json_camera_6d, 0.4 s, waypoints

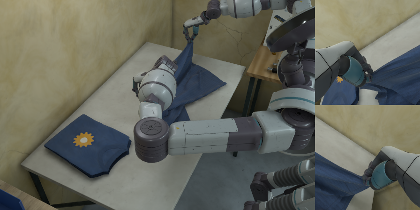R 200 -408 1983, -4 73 68, -89 -33 30, 0, tips 20 49 153, 30 58 154, 6 63 153. L -68 -52 1581, -4 73 68, 89 33 -30, 0, tips 22 -42 154, 31 -62 155, 5 -61 154. Base. Camera 1989, -1 -75 -66
{"right": {"position": [0.200, -0.408, 1.983], "rotation": [-0.447, 0.594, -0.668, -0.893, -0.332, 0.303], "gripper": 0.000, "thumb": [0.020, 0.049, 0.153], "index": [0.030, 0.058, 0.154], "middle": [0.006, 0.063, 0.153]}, "left": {"position": [-0.068, -0.052, 1.581], "rotation": [0.448, -0.598, 0.665, 0.893, 0.331, -0.304], "gripper": 0.000, "thumb": [0.022, -0.042, 0.154], "index": [0.031, -0.062, 0.155], "middle": [0.005, -0.061, 0.154]}, "base": [0.000, 0.000, 0.000]}

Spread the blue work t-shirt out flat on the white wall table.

{"right": {"position": [0.224, -0.438, 1.940], "rotation": [-0.449, 0.594, -0.668, -0.890, -0.365, 0.273], "gripper": 0.000, "thumb": [0.025, 0.078, 0.140], "index": [0.028, 0.041, 0.145], "middle": [0.007, 0.054, 0.149]}, "left": {"position": [-0.044, -0.082, 1.537], "rotation": [0.447, -0.591, 0.671, 0.891, 0.360, -0.276], "gripper": 0.000, "thumb": [0.025, -0.074, 0.141], "index": [0.028, -0.041, 0.145], "middle": [0.007, -0.052, 0.149]}, "base": [0.000, 0.000, 0.000]}
